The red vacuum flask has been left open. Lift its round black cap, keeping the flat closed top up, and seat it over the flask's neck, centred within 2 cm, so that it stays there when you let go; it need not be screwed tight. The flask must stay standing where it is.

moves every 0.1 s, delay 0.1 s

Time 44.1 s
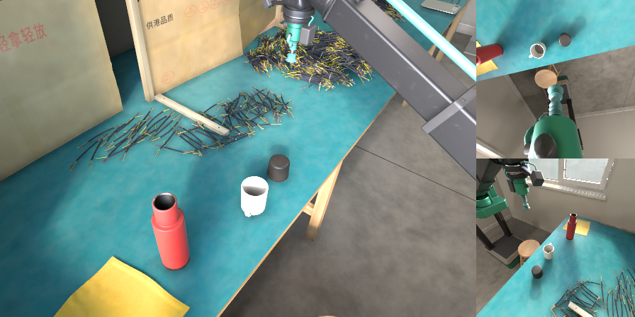C545 R534602431500600500561500579040e550562413

hold
R501505502500499500500
R502514504500496500500
R503525507500494500500
R503535509500493500500
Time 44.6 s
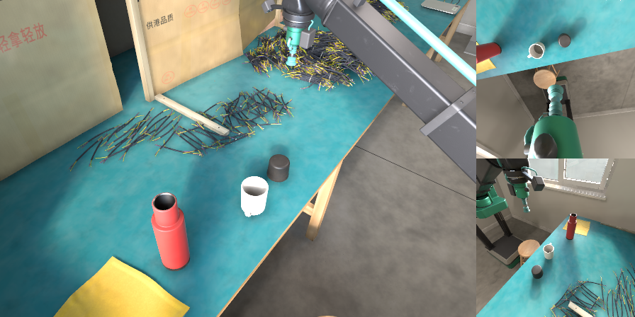C545 R535606432500600500558500582040e550565414

R504542511500492500500
R504548513500491500500
R505552513500491500500
R504553511500490500500
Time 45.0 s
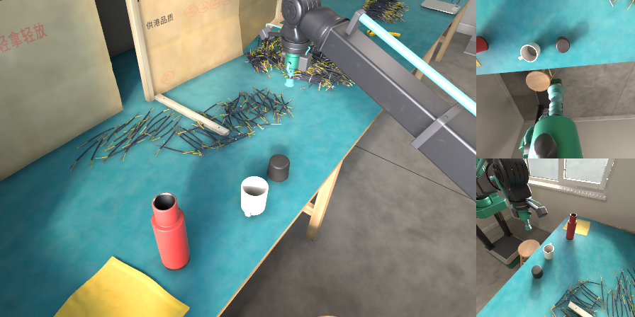C545 R537625437500600500548500588040e552580418

R504554510500490500500
R504554510500490500500
R504554510500490500500
R503553508500490500500
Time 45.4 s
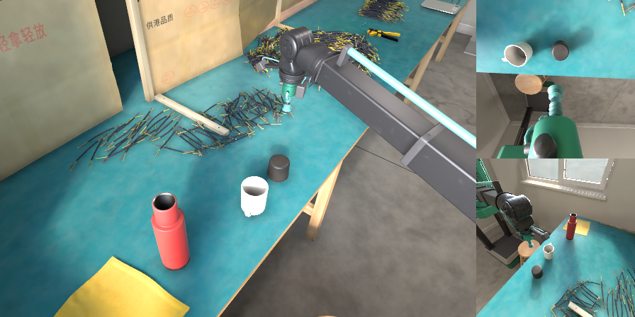C545 R538648441500600500534500594040e553601422

R502553507500491500500
R502555506501491500500
R502551504501492500500
R501548503500493500500
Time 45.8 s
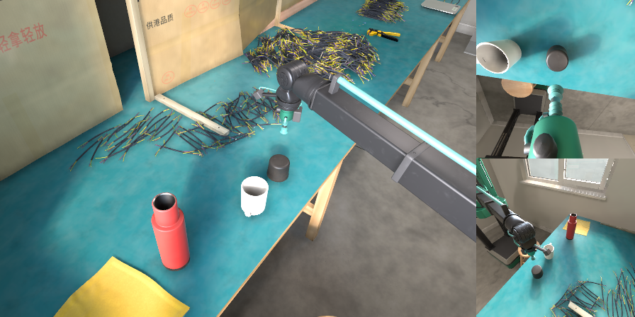C545 R539671444500600500521500598040e554622424

R501542502500494500500
R500533501500496500500
R500522500500498500500
R500513500
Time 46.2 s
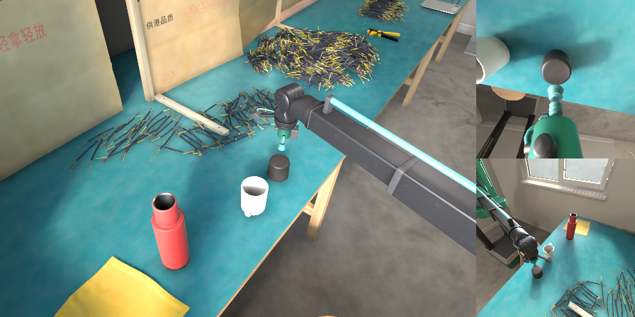C545 R540687445500600500514500599040e555638425

R500507500
hold
hold
R500500500500500500460
R501505500
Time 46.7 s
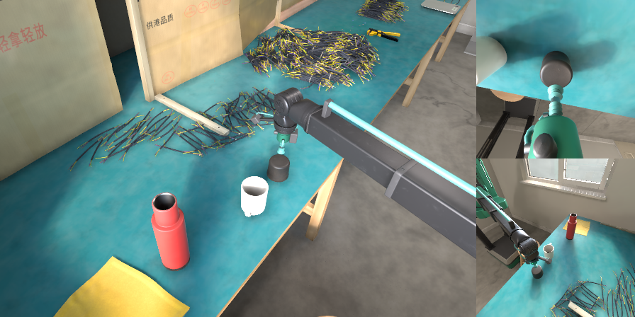C545 R540690445500600500513500599040e555641425

R501511500
R500516501
R500519501
R500517500
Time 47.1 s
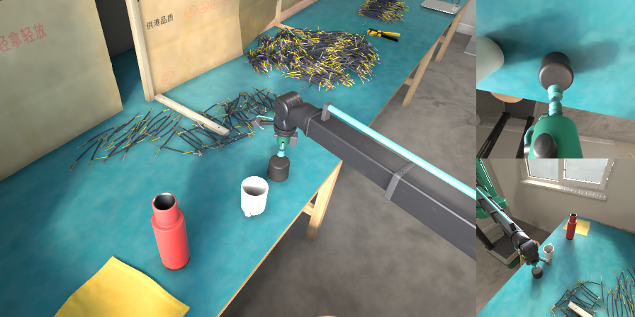C545 R540694445500600500513500599000e555645425

R500513500
R500510500
R500507500
R500503500
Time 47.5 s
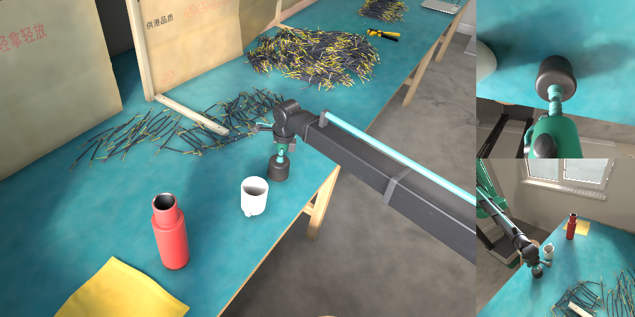C545 R540700445500600500513500599000e555650425

hold
hold
R500497500
R500491500
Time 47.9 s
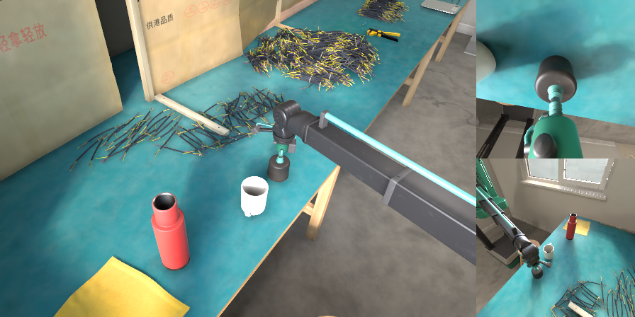C545 R540700445500600500513500599000e555651425

R499480499
R498470497
R495461495
R492454492
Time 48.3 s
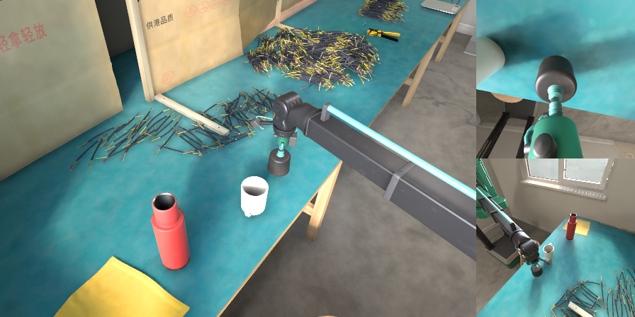C545 R539691444500600500513500599000e555644425

R489450488
R486450484
R483451481500500501500
R481453479
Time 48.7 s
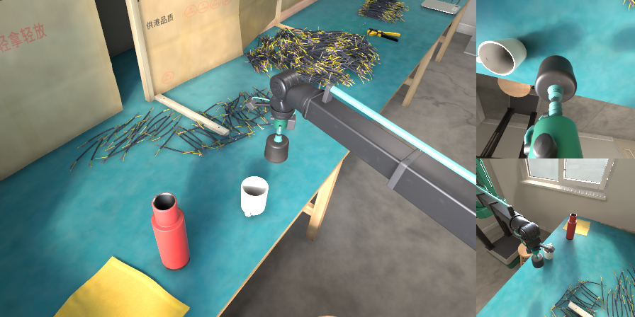C545 R534670439500600500513500599000e551626420

R478455476500500501500
R476459474500500501500
R473461472
R473464470501500501500
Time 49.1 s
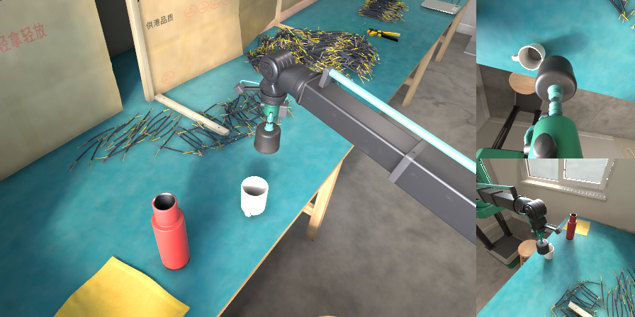C545 R524651428499600500513500599000e543609411

R471466468501500502500
R470468467
R468471466500500502500
R467475465
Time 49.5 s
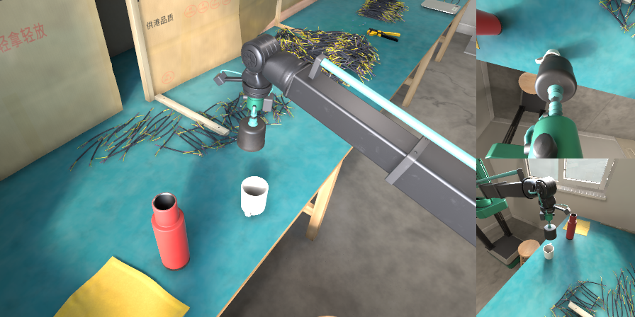C545 R512637414497600502513499599000e533595399

R467477463500500502500
R466480463501500502500
R465482462501500502500
R464485461
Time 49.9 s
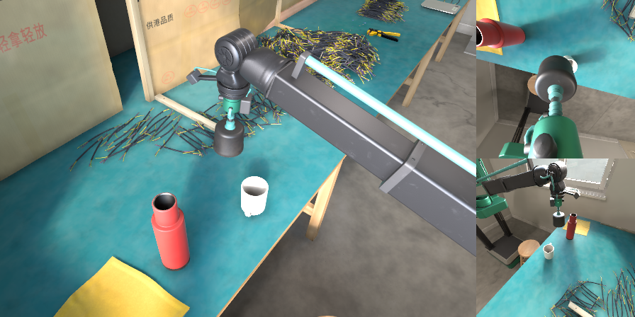C545 R497627399494600503513498599000e521586385

R464490460500500501500
R463493460500500502500
R463497460
R464501460500500502500
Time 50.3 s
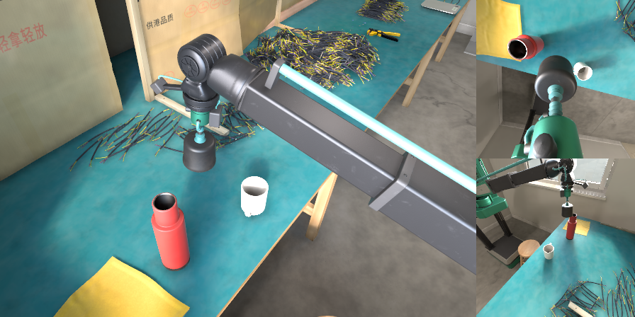C545 R482623381492600503513498599000e508582369

R467508464
R472513470501500501500
R479517478
R486518485
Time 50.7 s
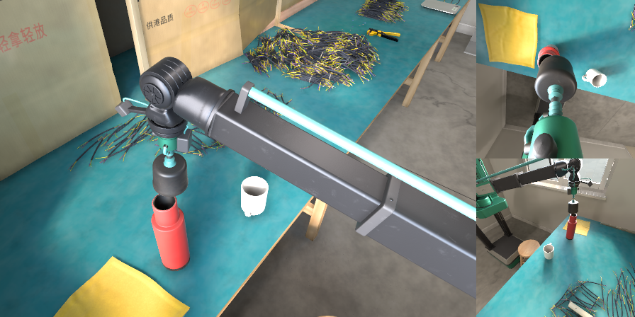C545 R468627367491599504513497599000e496584356

R493513493
R498508497
R500504499
hold
